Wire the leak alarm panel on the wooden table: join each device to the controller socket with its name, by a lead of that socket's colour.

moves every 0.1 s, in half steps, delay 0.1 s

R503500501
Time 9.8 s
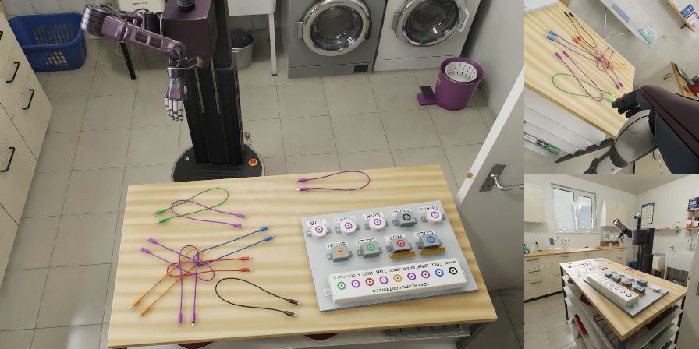C552 R420794559500600500491500400080t513490603i518589604m503590605r489590602l476588586e360721586

Rm500499500
Ri498500500m500484499r500491501l500498501
Ri496500500m500463488r500464495l502480506
Ri496500500m501453468r502446473l505455497
Ri497500500m502464463r502457456l506448473
Rm501484473r502480463l503468461
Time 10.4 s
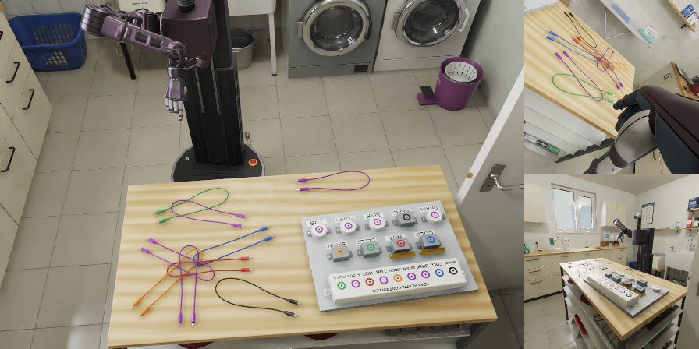C552 R420794559500600500491500400064t513490603i514589604m504545584r490543588l479554589e360721586

Rm501496488l502489470
Rm500499494l500500486
Rt500501500i500499500m500500496r500500495l501500495
R501492502t500508501i499491500
R501484502t500512496i500487494e501482513
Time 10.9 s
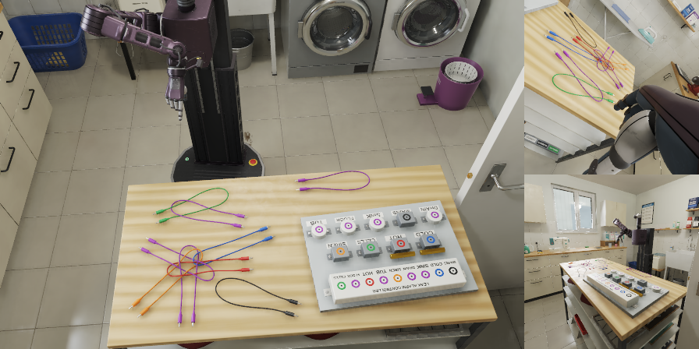C552 R420794559500600500491500400059t513490603i513588604m505537563r491533557l482532551e360721586

R501476502t500515490i500485488e504474521
R504474502t500513487i501489488e505472523
R504480502t500510490i500490493e502482518
Rt501511495i501490498e502490511
Rt501510498i501490499
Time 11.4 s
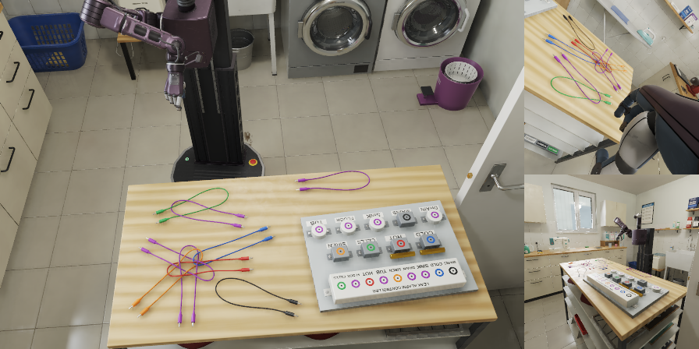C552 R420789559500600500491500400028t513511592i513566592m505537563r491533555l482532550e361717591

Rt501505499i501495499
Ri501496500
hold
Rt500501500i500498500
R504498502t500503500
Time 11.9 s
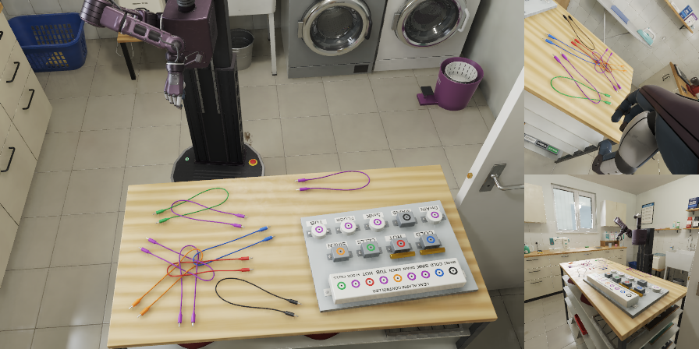C552 R420789559500600500491500400016t514518590i515557592m505537562r491533555l482532550e361716591

Rt500503500
Ri501496499m500500499l500500499
R503500501t500502500i500499500m501500500l500501500
Rt500504499i500496499m500500499l500500499
Rt500501500i499502500m500500501l500500501
R503502501
R503512501e502512499
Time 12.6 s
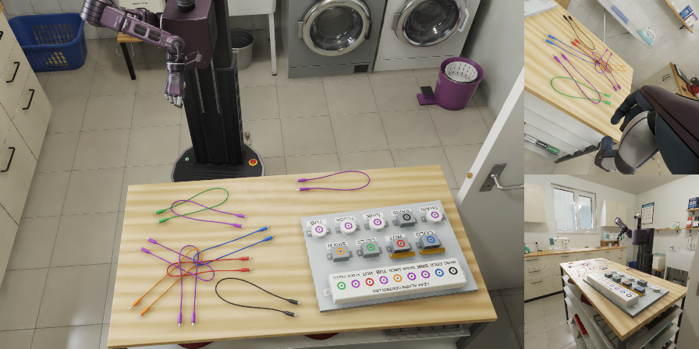C552 R420789559500600500491500400010t514523590i515554591m505537562r491533555l482533550e361716591

R503528501e500528500
R503542501e500544500
R503548501l500500499e500548500
R501542502e498544501
R501526502e498530501
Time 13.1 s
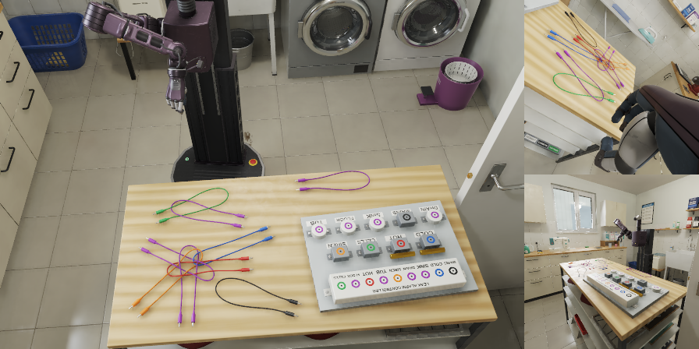C552 R420797559500600500491500400012t514522590i514557591m505537563r491533555l482533550e361723591

hold
R503500501
hold
hold
hold
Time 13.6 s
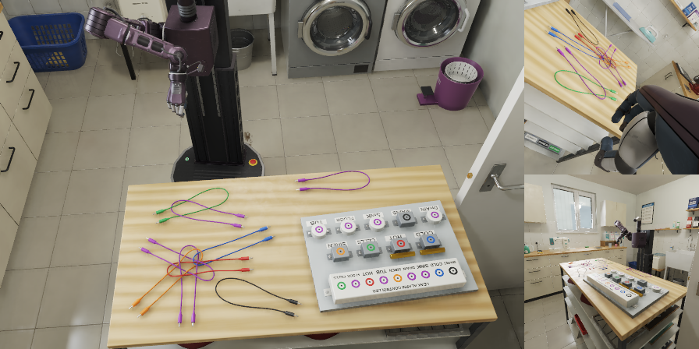C552 R420800559500600500491500400012t514522590i514557591m505537563r491533555l482533550e361727591

B500501500
B500505500
B501510500
B502516500
B502521500
B502526500
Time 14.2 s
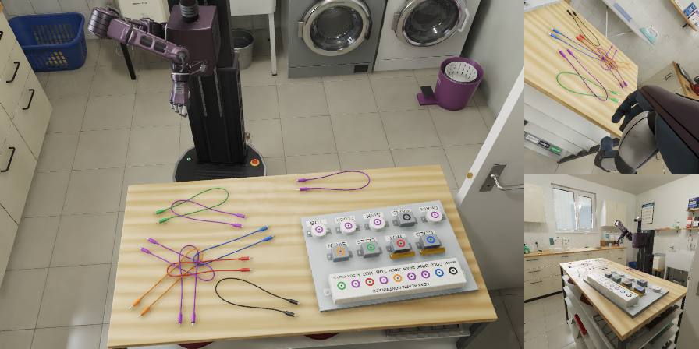C552 R424800559500600500491500400012t514522590i514557591m505537563r491533555l482533550e365727590

B503531500
B504536500
R503500501 B504541500
B504545500
B505549500
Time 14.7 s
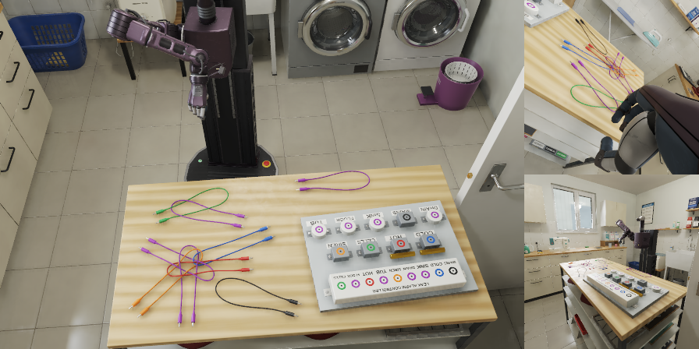C552 R441800556500600500491500400012t514522590i514557591m505537563r491533555l482533550e382727587

B505553500
B505558500
B505560499
B506564499
B506566500
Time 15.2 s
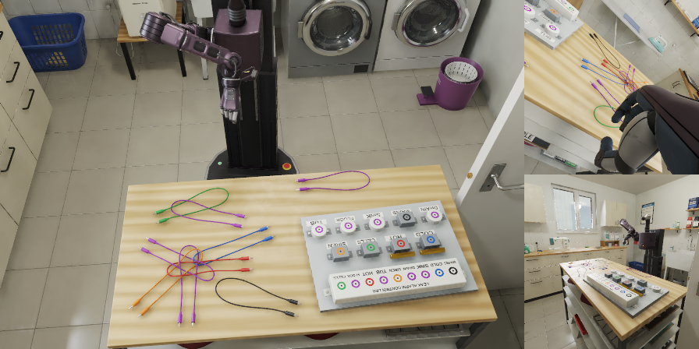C552 R470800550500600500491500400012t514522590i514557591m505537563r491533555l482533550e411727582

B507568500
B507571500
B507572500
B507574500
B507573500
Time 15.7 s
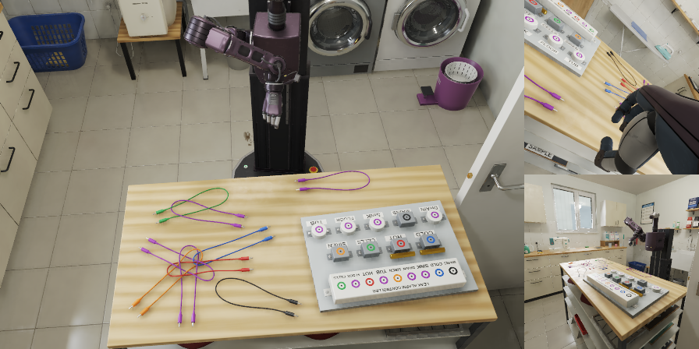C552 R507800543500600500491500400012t514522590i514557591m505537563r491533555l482533550e448727575

B507574500
B507575500
B507575499
B507574499
B507574500
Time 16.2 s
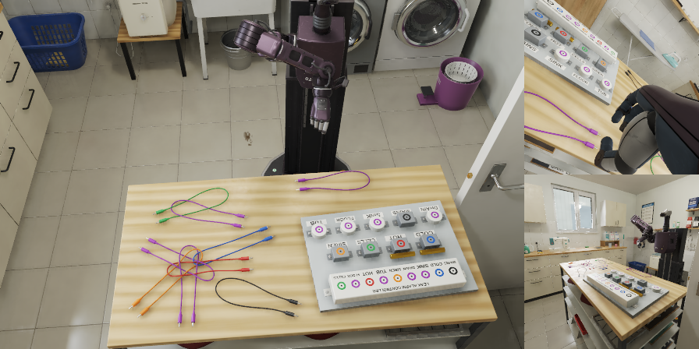C552 R546800536500600500491500400012t514522590i514557591m505537563r491533555l482533550e487727568

B506571500
B506570500
B506567500
B506564500
B506562500
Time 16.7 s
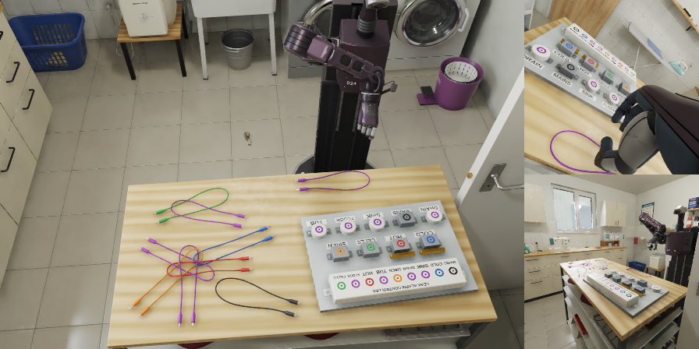C552 R584800529500600500491500400012t514522590i514557591m505537563r491533555l482533550e525727561

B506559500
B505555500
B505551500
B505548500
B504543499
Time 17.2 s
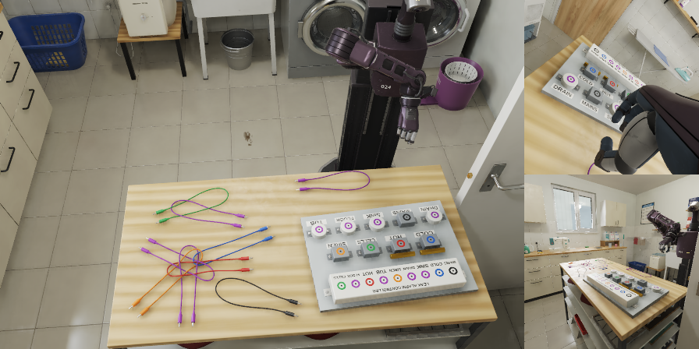C552 R615800523500600500491500400012t514522590i514557591m505537563r491533555l482533550e555727555

B503539499
B503533500
B503529500
B502524500
B502518500
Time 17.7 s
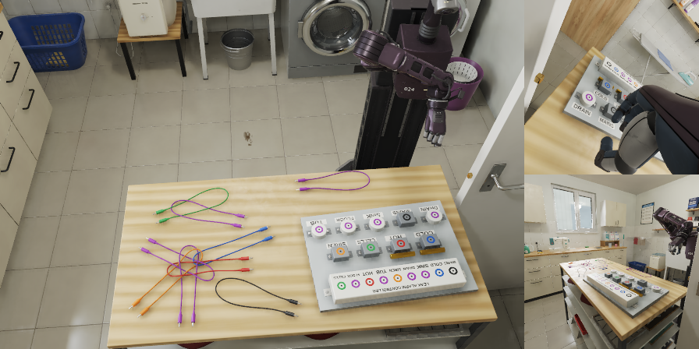C552 R635800520500600500491500400012t514522590i514557591m505537563r491533555l482533550e575727551

B501513500
B501508500
hold
hold
hold
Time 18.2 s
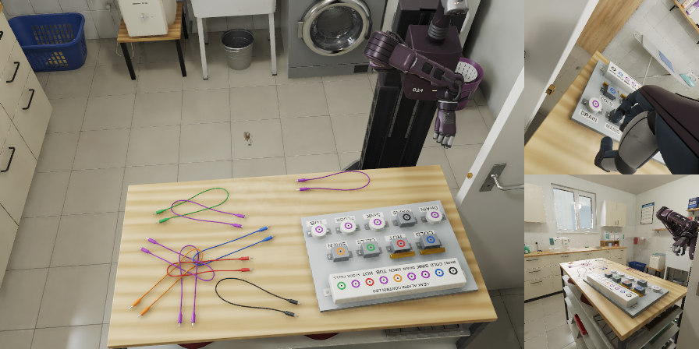C552 R641800518500600500491500400012t514522590i514557591m505537563r491533555l482533550e581727550

hold
hold
hold
hold
R500500500502498496500e485512495
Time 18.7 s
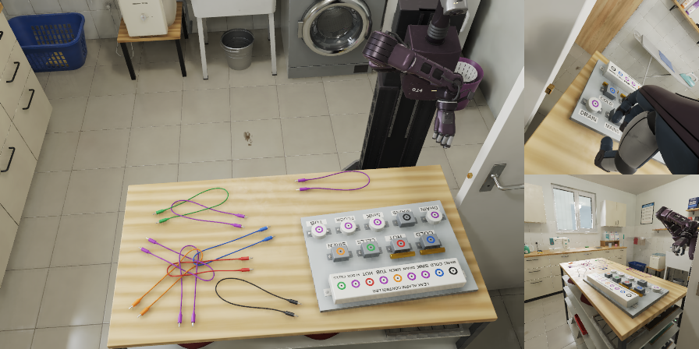C552 R640800518500600500491500400012t514522590i514557591m505537563r491533555l482533550e581727550

R498498501505494492500e464526491
R492498498508490486500e441546487
R482498497508488483500e422564487
R469498491508488479500e406582492
R454500486507490477500e394598504
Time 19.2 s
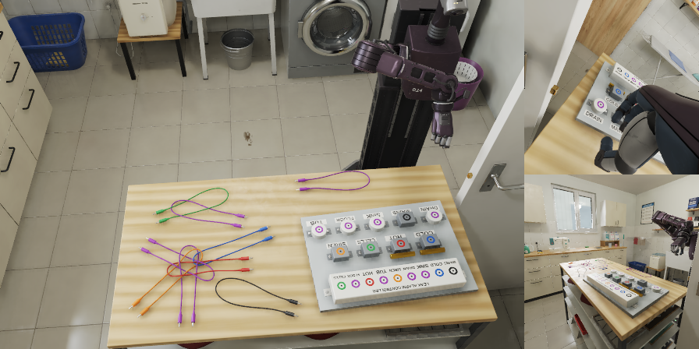C552 R639800518508600505497505400012t514522590i514557591m505537563r491533555l482533550e571735548

R435504481504492476500e389610521
R413510481500498481500e387618541
R394516480498502485500e393614563
R378524485495508491500e405604582
R370530495494512499500e419588594
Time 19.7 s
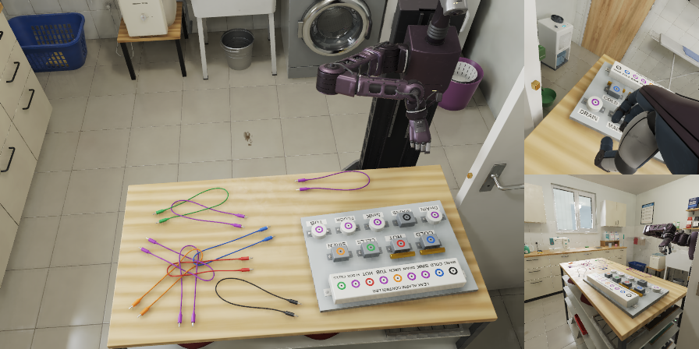C552 R621801514525596508503508400012t514522590i514557591m505537563r491533555l482533550e545762555

R370532507496514505500e432568603
R376530515497514511500e445554602
R392526519497512514500e463536589
R411520519499510514500e474520572
R438514517500508512500e483508553
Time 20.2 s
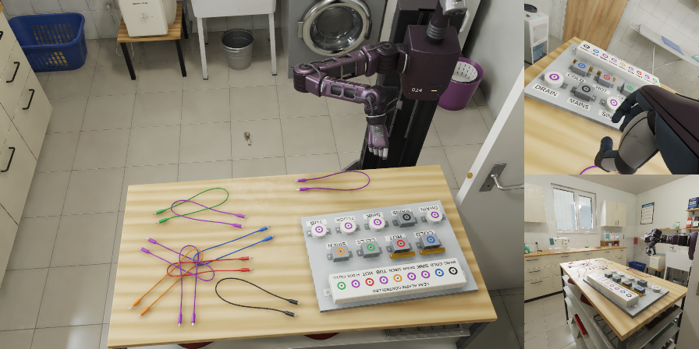C552 R590808515522597502492504400012t514522590i514557591m505537563r491533555l482533550e529778579

R464508510e491504531
R489504505500502504500
R498500501
hold
hold
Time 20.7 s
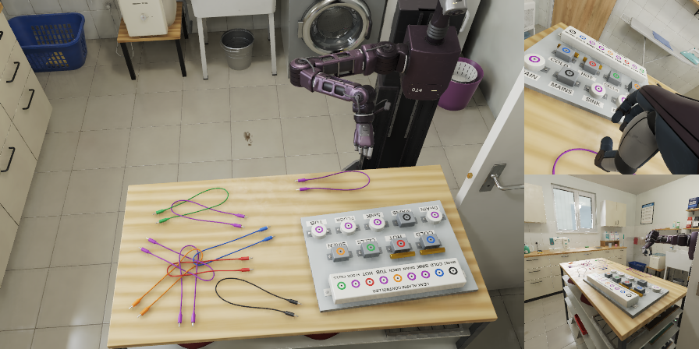C552 R580811518517599501488503401012t514522590i514557591m505537563r491533555l482533550e527779586

hold
R499502498
R487506494498500504500
R469512488495498508500
R451518485493496511500
R433524482493496519500
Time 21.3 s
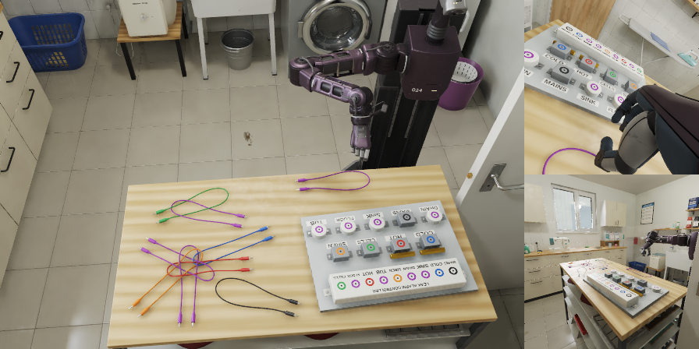C552 R576812516513599500489501401012t514522590i514557591m505537563r491533555l482533550e527779587

R415528484492496526500
R399530489494496532500
R386530495495494538500
R383526501497494544500e497502542
R382520507502492548500e499498536
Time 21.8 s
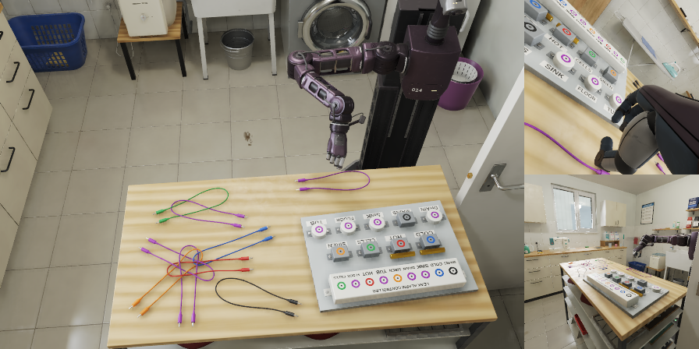C552 R551819513489599495494494400012t514522590i514557591m505537563r491533555l482533550e525780597

R390514511504490549500e499496533
R401508511507490545500e501492528
R419502510506490541500e499494522
R438498510505492532500e501494516
R462498507504494521500e500498512
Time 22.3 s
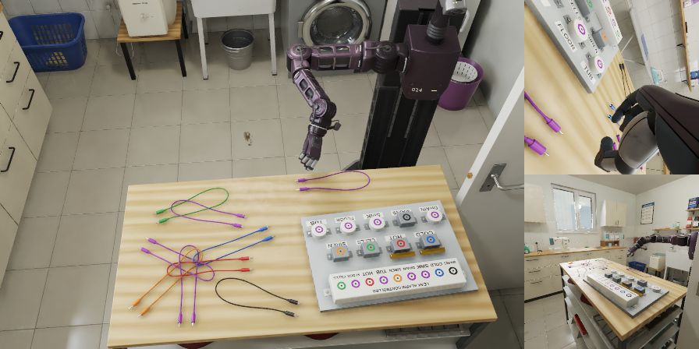C552 R525822515453588496504498400012t514522590i514557591m505537563r491533555l482533550e525779604

R482498504503498512500e499498506
R496498500e500500500
Re500500500
Re499500503
Re499500503
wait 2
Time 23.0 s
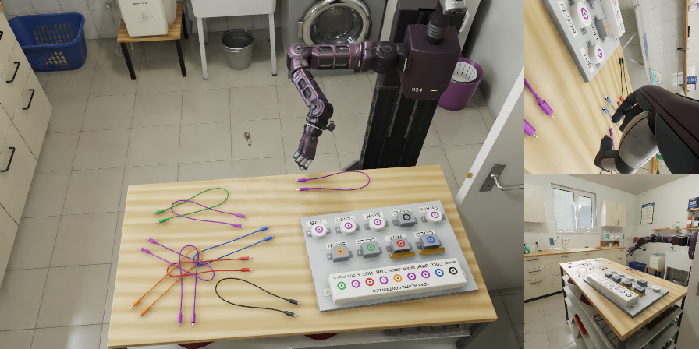C552 R521821516447585497506500400012t514522590i514557591m505537563r491533555l482533550e525779605

R507504496
R514512492
R518530491
R520546490500498500500
R518564491
R515574493
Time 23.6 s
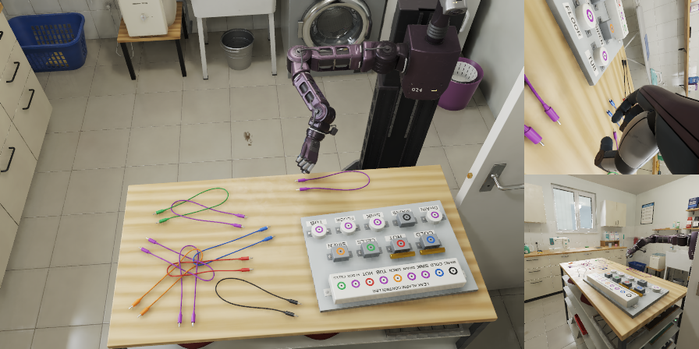C552 R524827515447585497506500400012t514522590i514557591m505537563r491533555l482533550e525780603

R510572496
R506560499
R503542501
R503524501
R500510500
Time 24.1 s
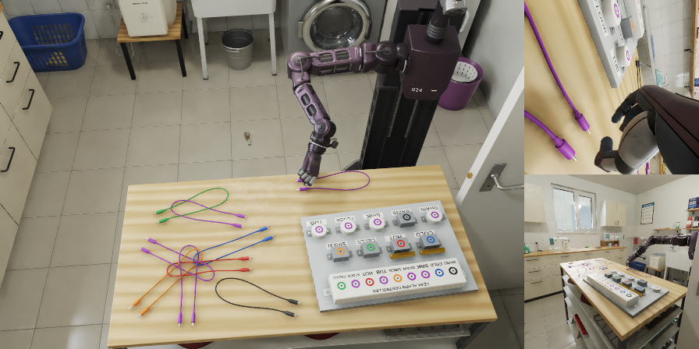C552 R525842514447585497507500400012t514522590i514557591m505537563r491533555l482533550e525784599

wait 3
R503498501
hold
hold
R502498499
hold
hold
R503498501
hold
R503504498t500501500i500499500m500500499
R502514492500498500500t501505498i501495498m500500498r500501499l501500499
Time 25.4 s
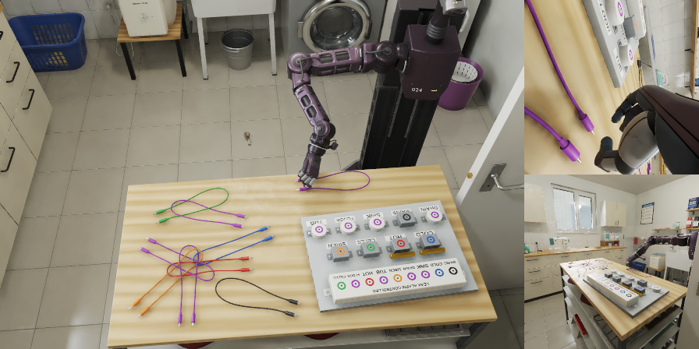C552 R525844513447585496507500400012t514522590i514557591m505537563r491533555l482533550e525784598

R503526486t500502500i500498500m500500499r500501500l501500500
R505536481500496500500t501506498i501495498m500500499r500500499l500500499
R506538480t500500501i500499500m500500501r500500501l500500501
R503534486t500505499i501495499m500500499r500500499l500500499
R504526495t499497501i499502502m500500501r500500501l500500501
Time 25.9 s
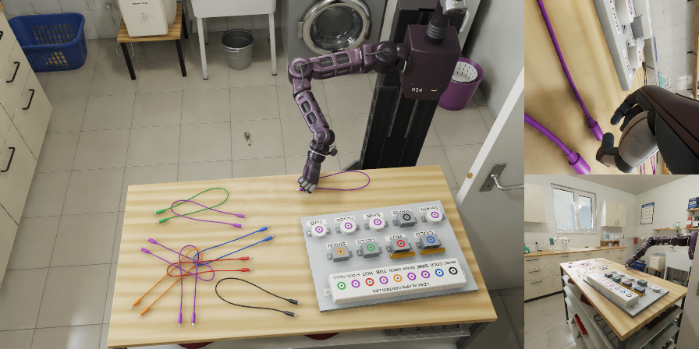C552 R526850510447585496509500400005t515527589i515553590m505536561r492534555l482533549e526787594

R504520502t500497501
R500518504t501494503
R498514504t503497502i500502500
Rt501499501
hold
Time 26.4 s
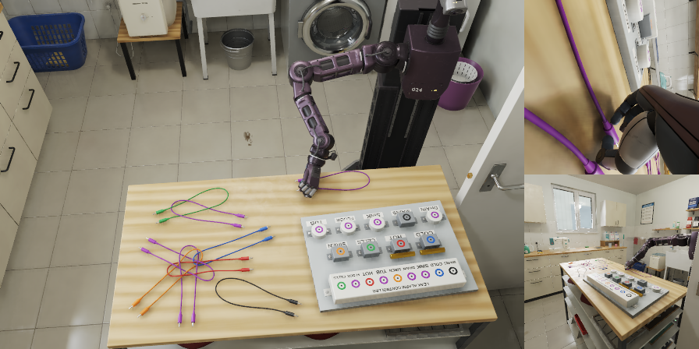C552 R526855510447585495509500400008t514524590i515554591m505536562r492534555l482533550e526789593

hold
Ri500501501
hold
Rt501504501i500497501
R502502503i500496501
R506504506
Ri501495500
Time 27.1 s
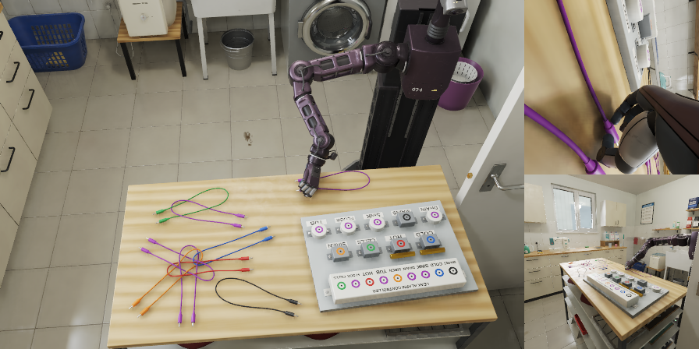C552 R526854510447585495509500400005t514527590i515553591m505536562r492534555l482533550e526788593

Ri501495500
R504504502t501501500
Rt501499499i500498499
Rt501504497i501495497m500500498r500500498l501500498
Rt502509495i502491495m500500497
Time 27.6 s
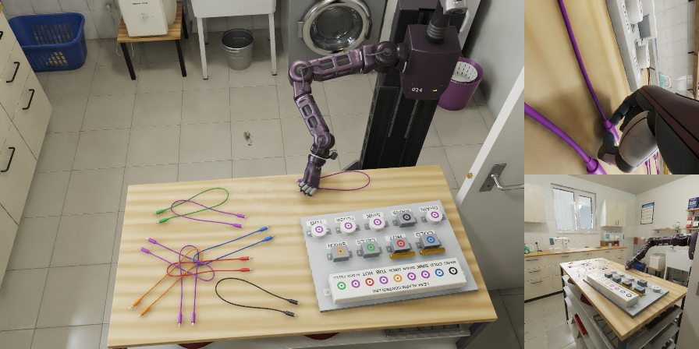C552 R526854510447585495509499400002t514528591i515550592m505536562r492534555l482533550e526788593

Rt502510495i502491495r500500497
Rt501510495i501490495m500500497l501500498
R504496502t501514493i502486493r500500498
R501486502502500499500t502515492i503486492m500500497r500500498l500500498
R500466500501500494500t502514493i503487493r500500498l500500498
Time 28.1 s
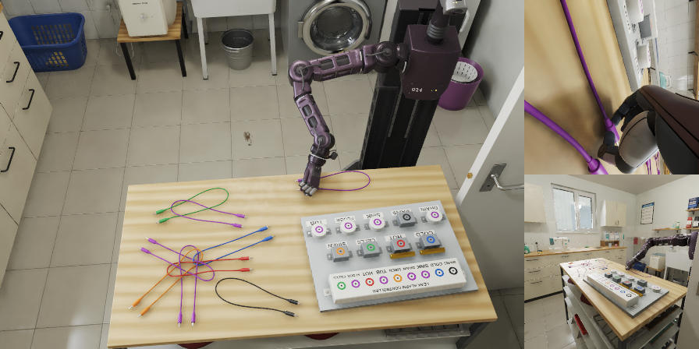C552 R526855511447585495509500400001t515529590i515549591m505537558r492534552l483533547e526788593

R502444499500502488500t501508496i502491496m500500497r500500498
R505426497500504481500t500505498i501493497r500500498l500500498
R507412493499504475500t501506498m500500498r500500498
R512406488499504468500m500501498r500501498l500501498
R515406486499506463500
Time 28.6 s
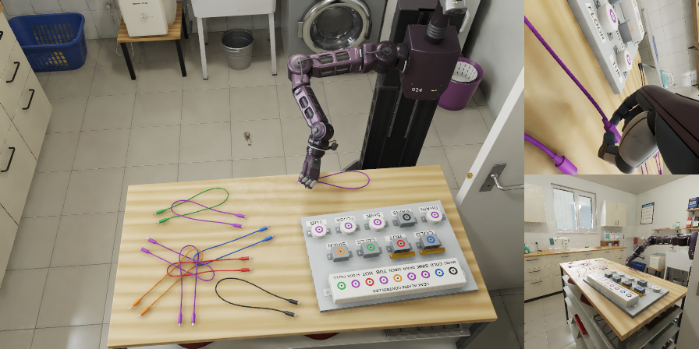C552 R527841510458591496507499400001t514529590i515549592m505537554r492533549l482533544e525784597

R518406484499506461500
R520406483499506461500
R523412481499506461500r500501499l500501500
R529424478498506462500
R537442473498506462500
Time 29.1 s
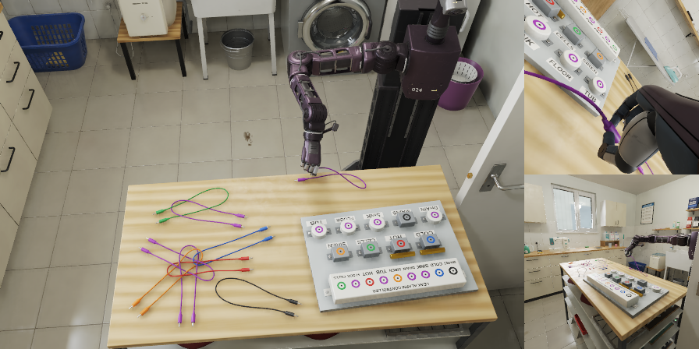C552 R532819506489599497501497400001t515529590i515549592m505538553r492535548l482534543e525780597

R545462466499506461500
R555486459499506461500e505500462
R564506451499506461500e506504461
R569518448498508462500e509508457
R571524447498508462500
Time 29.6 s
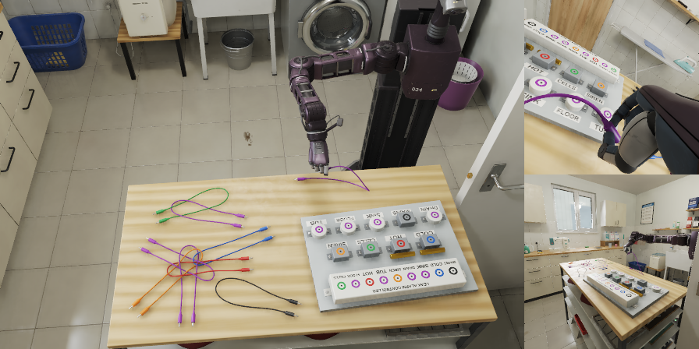C552 R544811497522597495495496400001t515529590i515549592m505538553r492535547l482535543e526780588

R571526447498506462500r499501499
R572528449499506461500
R574526448499506461500i502493496
R574526448498506462500
R570528450498506462500
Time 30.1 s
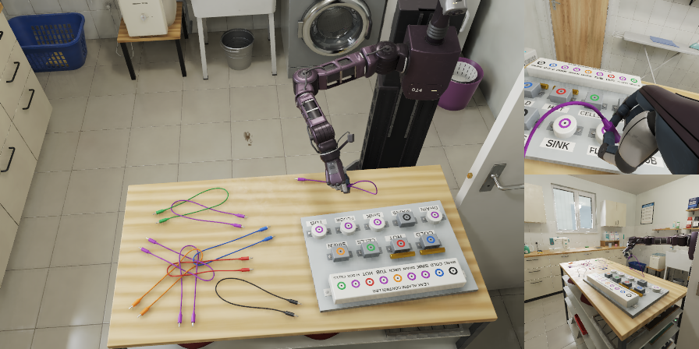C552 R562817483552585492488499401001t514529590i515549592m505538553r491536547l482535543e530785576

R568530451498508462500t501507497i501492495
R560536456499508463500
R549546465498506466500
R535552476498506471500t501506498i500493496
R520550487500504477500
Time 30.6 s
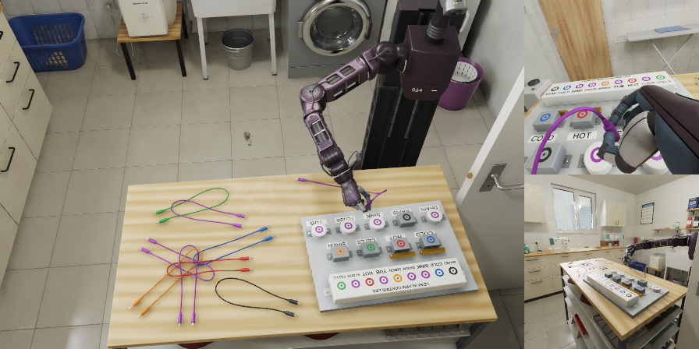C552 R578825472576564488483502401001t514529590i517548591m505538553r491536547l482535543e536795566

R510542496499502484500
R506530501498502492500t501506497
R504516502
hold
R501500502
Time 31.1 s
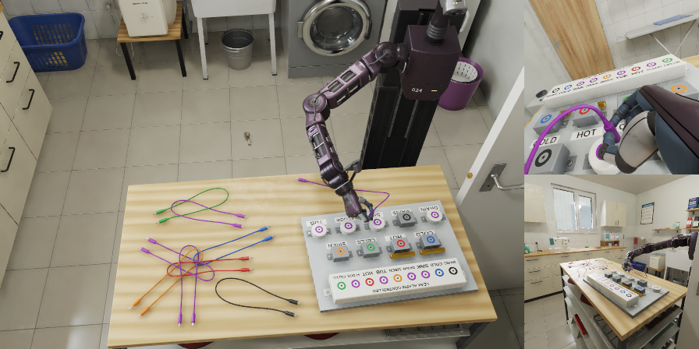C552 R581834470583554486481503402001t514529590i515548591m505538553r491536547l482535543e540803565

hold
hold
R508500502
R516502499499500498500
R525504499
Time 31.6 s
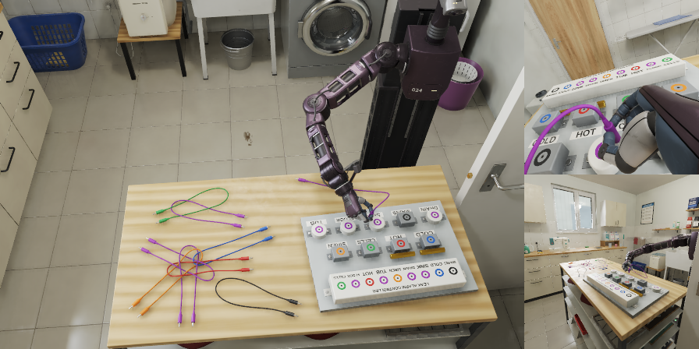C552 R581834470583554485481503402001t514529590i515548591m505538553r491536547l482535543e540804565

R532506499500500496500
R532508499498500497500
R528510499498500497500
R517510501e504502495
R510508501
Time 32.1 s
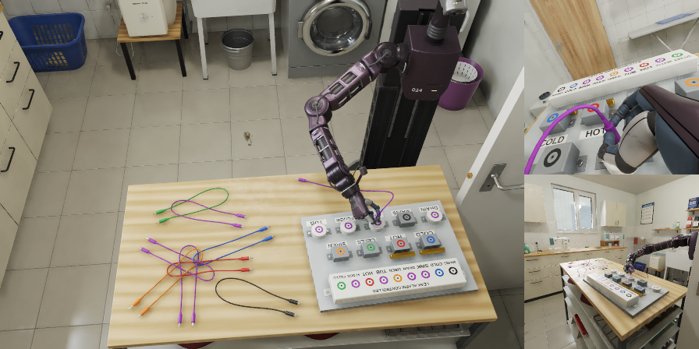C552 R588836469584552485481502402001t514529590i515548591m505538553r491536547l482535543e541806564

hold
hold
hold
R502500503
R502502503
R501504502498500501500
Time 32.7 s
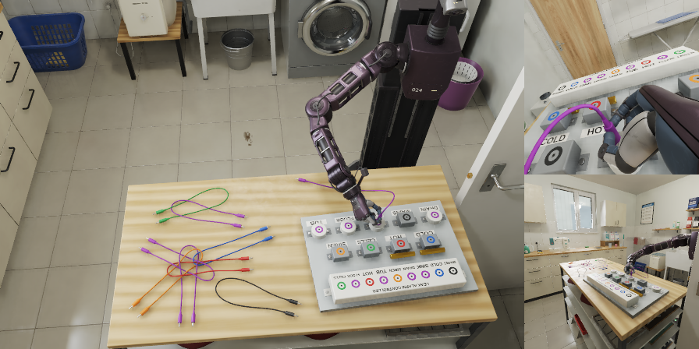C552 R589838469585551485481503402001t514529590i515548591m505538553r491536547l482535543e542806563

R501506502
R501506502
R501504502
Rt501507498i502492495
Rt501509497i502490494
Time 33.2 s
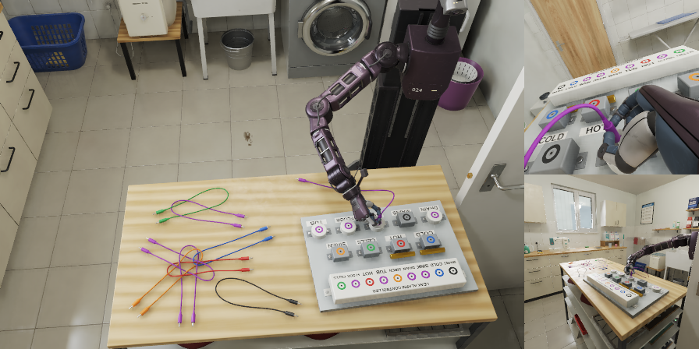C552 R588839469584551484481502402001t515529590i515548591m505538553r491536547l482535543e542807563

Rt501510496i502489493
Rt501506498i501493496l500500499
hold
hold
hold
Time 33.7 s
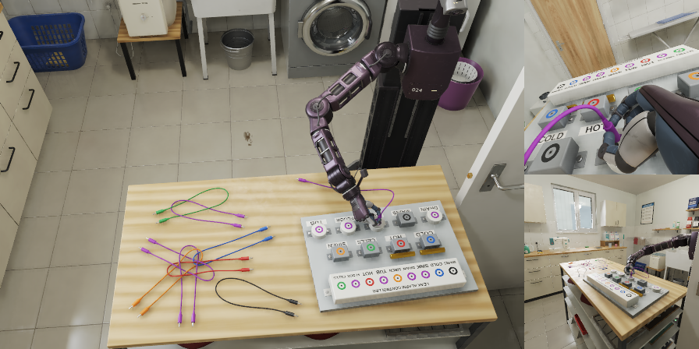C552 R588839469584551485481502402001t514529590i516548591m505538553r491536547l481535542e542807563

hold
hold
hold
hold
R501500502
R499502503
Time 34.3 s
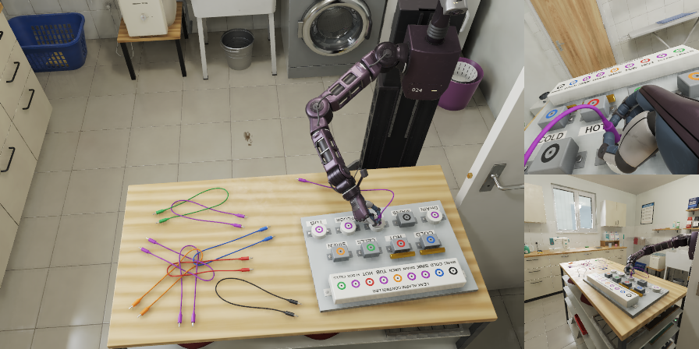C552 R588839469584551485481502402001t514529590i516548591m505538553r491536546l481535542e542807563

R498502504
R497504502t501507497i501492495
Rt502509496i502490494
Rt502510495i503489493
Rt501512494i502487491
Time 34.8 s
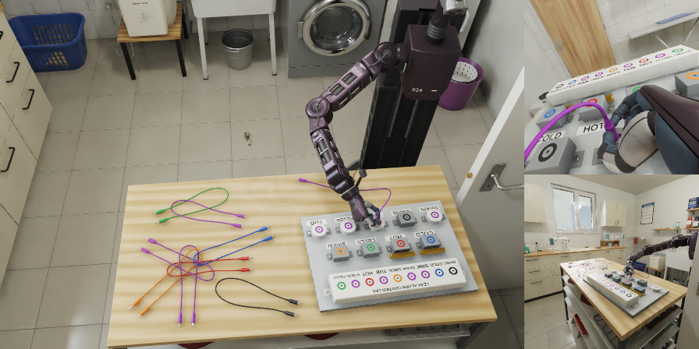C552 R587840469584551484481502402001t515529590i517548591m505538553r491536546l481535542e542807564

Rt501510496i502489493
Rt501512495i503487492
Rt501513493i503486490
R504502502t502515492i504485489
R504504502
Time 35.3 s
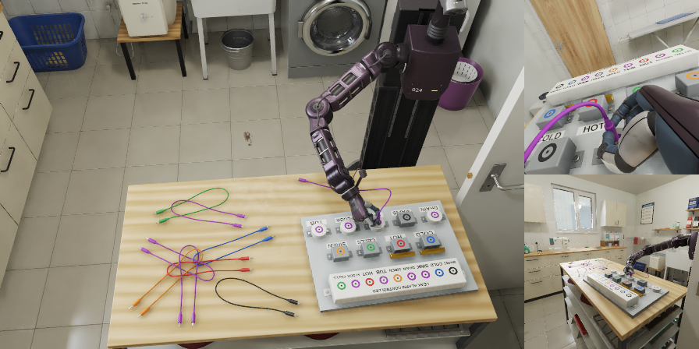C552 R587840469584551484481502402001t515529590i516549591m505538553r491536546l481535542e542807564

R506508501t501515492
R504510502
R504514502
R504512502
R502512503
